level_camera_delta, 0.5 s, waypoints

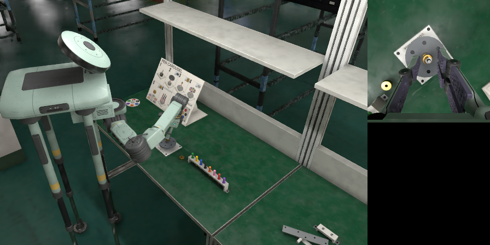R -88 1113 1380, -29 95 11, -3 -12 99, 31. Base. Camera 2013, 0 60 80, 100 0 0

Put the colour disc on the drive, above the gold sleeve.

R488470546502489495509 B500500500
